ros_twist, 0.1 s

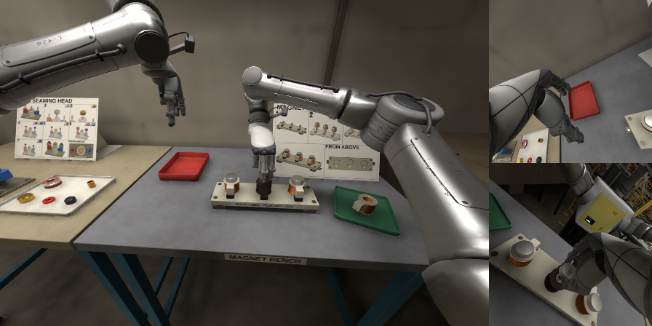R 570 -171 113, -1 0 -100, -99 17 1, 30, tips 15 27 134, 25 73 136, 6 72 135, -11 46 60. L 671 70 274, 0 0 -100, -100 3 0, 92, tips 10 3 134, 26 -105 136, 6 -105 135, -11 -44 72. Camera 146 -18 393, 86 -18 -48, -20 -98 0

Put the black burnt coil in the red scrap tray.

right_twist: {linear: {x: -0.182, y: -0.039, z: 0.005}, angular: {x: -0.02, y: 0.00, z: -1.34}}
right_gripper: {position: 0.015}
right_thumb: {thumb_x: 0.000, thumb_y: 0.000, thumb_z: 0.000}
right_index: {index_x: 0.000, index_y: 0.000, index_z: 0.000}
right_middle: {middle_x: 0.000, middle_y: 0.000, middle_z: 0.000}
right_ring: {ring_x: 0.000, ring_y: 0.000, ring_z: 0.000}
left_twist: {linear: {x: -0.092, y: -0.222, z: -0.088}, angular: {x: 0.00, y: 0.00, z: -0.28}}
left_gripper: {position: 0.087}
left_thumb: {thumb_x: 0.000, thumb_y: 0.000, thumb_z: 0.000}
left_index: {index_x: 0.000, index_y: 0.009, index_z: -0.001}
left_middle: {middle_x: 0.000, middle_y: 0.013, middle_z: 0.000}
left_ring: {ring_x: 0.000, ring_y: 0.000, ring_z: 0.000}
